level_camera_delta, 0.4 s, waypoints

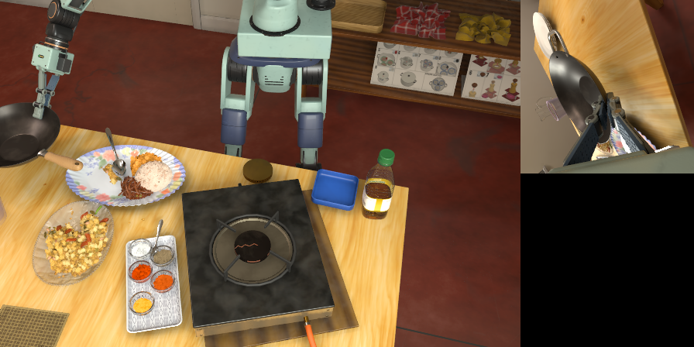R -624 1000 1168, -28 74 -61, 32 67 67, 3. Camera 1113, 0 73 68, 100 0 0

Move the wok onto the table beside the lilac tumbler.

R480531500497501502497
